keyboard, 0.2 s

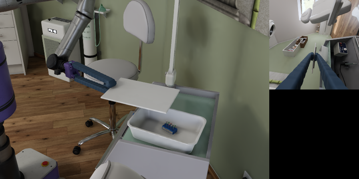R -101 621 1108, 73 -5 -68, 4 100 -3, 5. Camera 1561, 1 50 87, 100 -1 0

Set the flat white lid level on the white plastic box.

> d28 f3 s36 e1 x5
